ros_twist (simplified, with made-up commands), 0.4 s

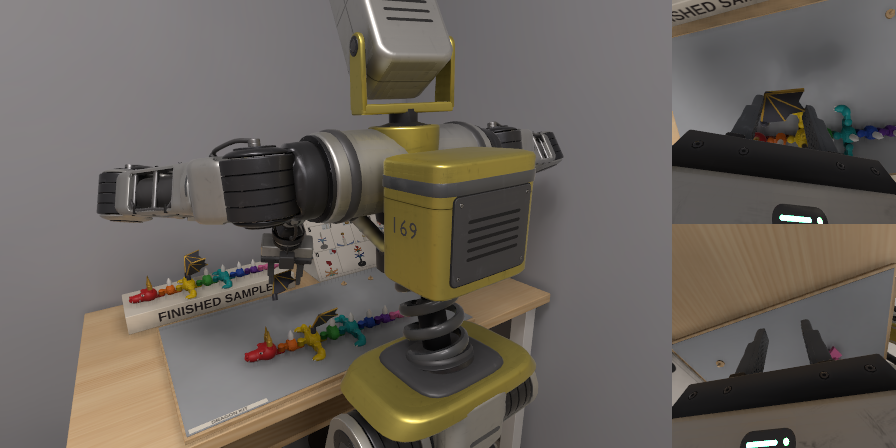R 341 -330 84, 0 1 -100, -99 11 0, 44. L 381 71 150, 43 -5 -90, -39 -91 -14, 51. Base. Camera -405 377 516, 83 -48 -27, -51 -86 -4

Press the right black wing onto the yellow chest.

right_twist: {linear: {x: 0.000, y: 0.000, z: 0.000}, angular: {x: 0.00, y: 0.00, z: 0.00}}
right_gripper: {position: 0.044}
left_twist: {linear: {x: -0.139, y: -0.115, z: 0.013}, angular: {x: -0.14, y: -0.79, z: 0.46}}
left_gripper: {position: 0.042}
cmd_vel: {linear: {x: 0.000, y: 0.000}, angular: {z: 0.000}}
